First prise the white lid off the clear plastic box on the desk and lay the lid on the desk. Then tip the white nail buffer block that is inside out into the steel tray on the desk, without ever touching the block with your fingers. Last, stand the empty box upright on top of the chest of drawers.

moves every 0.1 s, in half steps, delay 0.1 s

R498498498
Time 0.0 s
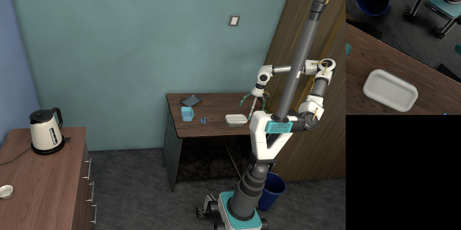C537 R666750614500600500401500484175t500404700i583548700m417548700e747647596

R497516516500500498500t500506500i495497500m505497500
R495544544501498494500t500512500i490494500m510494500
R495570570502498490500t500512500i490494500m510494500
R493582582502498488500t500511500i491495500m509495500e455552556
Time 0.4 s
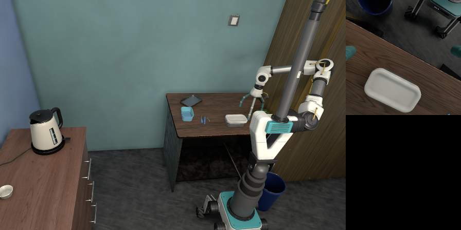C537 R665758622504600500401504484155t500416700i573542700m427542700e743650600

R495584584504498488500t500511500i490495500m510495500e459564556
R495584584504498488500t500505501i494497501m506497501e459574556
R495584584504498488500t500518501i477487502m523487502e463582553
R495584584504498488500t500502499i499499499m501499499e456582550
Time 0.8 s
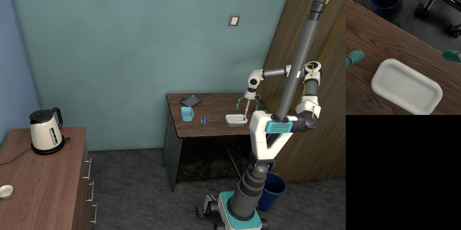C537 R665773637511599501402511482119t500432701i556533702m444533702e735661610

R495568566504498490500t500509500i489493500m511493500
R498538538t500493499i510505498m490505498
hold
hold
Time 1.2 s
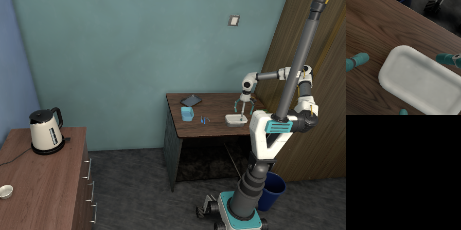C537 R665780644514599502403514482129t500428700i561535700m439535700e730669614

R498498498
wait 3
R497496495
R497494495
hold
